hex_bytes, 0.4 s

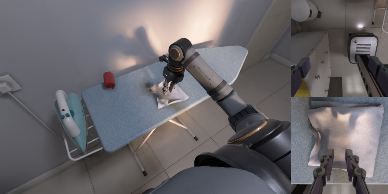R 111 511 469, -6 100 7, 87 2 49, 23. L -470 304 45, 0 100 0, 85 0 52, 106. Camera 1436, 0 77 64, 100 0 0

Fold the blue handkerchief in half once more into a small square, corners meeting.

8AF6327AB7AA9E77E894E801802800800800801000
